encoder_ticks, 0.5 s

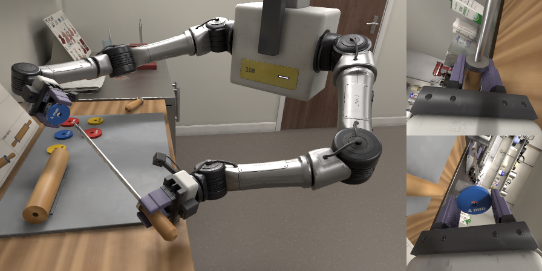R joints 72 39 -59 48 141 -80 -24, 685 -287 187, 12 96 -26, -48 28 83, 56. L joints 65 23 -85 79 -32 -47 29, 732 71 90, 98 -19 1, -4 -26 -97, 31. Torso joints 315. Base. Camera 1079 441 517, -73 -51 -46, -59 81 3
2863,2491,1374,2594,3651,1137,1780,56,2784,2314,1078,2949,1682,1517,2378,31,315,0,0,2048

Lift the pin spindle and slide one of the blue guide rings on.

2829,2488,1380,2714,3616,1253,1820,47,2784,2314,1079,2949,1682,1517,2379,22,315,0,0,2048
